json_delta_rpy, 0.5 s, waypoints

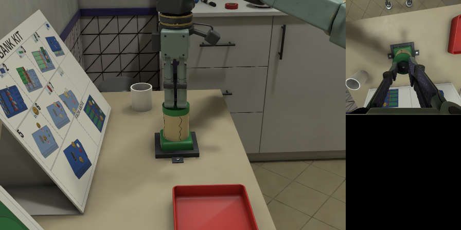R 655 25 125, 0 0 -100, 8 100 0, 25. Camera 658 812 474, 0 -89 -45, -100 0 -1

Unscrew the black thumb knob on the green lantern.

{"arm": {"position": {"x": 0.8, "y": 0.5, "z": 0.1}, "rotation": {"roll": -0.1, "pitch": 0.0, "yaw": 63.3}, "grip": 0.14}}
